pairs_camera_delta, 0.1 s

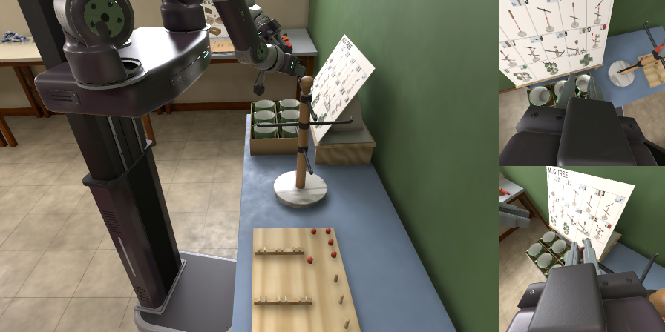R 145 -285 939, 63 -1 77, 72 38 -58, 12. L 127 -395 1113, 66 74 13, -46 53 -72, 26. Base. Camera 686, -4 -81 -58

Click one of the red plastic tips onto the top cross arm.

R: position x=+0 y=+6 z=+4 rotation rx=-0.6 ry=-0.4 rz=+0.6 grip=-12 | L: position x=+1 y=+0 z=+0 rotation rx=+0.0 ry=-0.1 rz=+0.1 | base forward=+0 left=+0 turn_left=+0.0
